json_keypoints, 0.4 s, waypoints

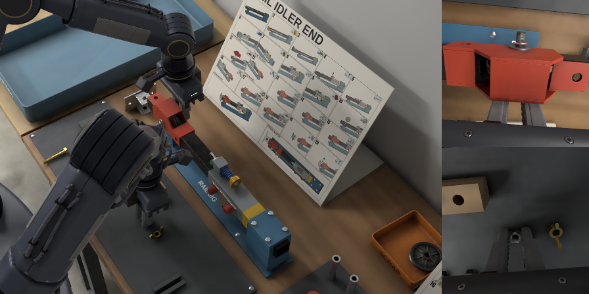R 364 -65 14, -11 0 -99, 0 -100 0, 14. L 555 84 77, 0 0 -100, 0 100 0, 13. Base. Camera 54 -800 1206, 36 52 -78, 82 -57 0
{"right": {"points": [377.2, -65.2, 133.0, 364.3, -48.1, 13.7, 364.3, -82.6, 13.7]}, "left": {"points": [554.9, 84.2, 197.5, 555.3, 100.8, 77.5, 555.4, 67.6, 77.5]}, "base": [0.0, 0.0, 0.000]}

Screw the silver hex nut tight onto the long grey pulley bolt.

{"right": {"points": [377.6, -64.2, 138.2, 364.7, -54.3, 18.9, 364.7, -74.3, 18.9]}, "left": {"points": [554.4, 84.3, 197.8, 554.6, 94.2, 77.8, 554.6, 74.2, 77.8]}, "base": [0.0, -0.1, -0.001]}
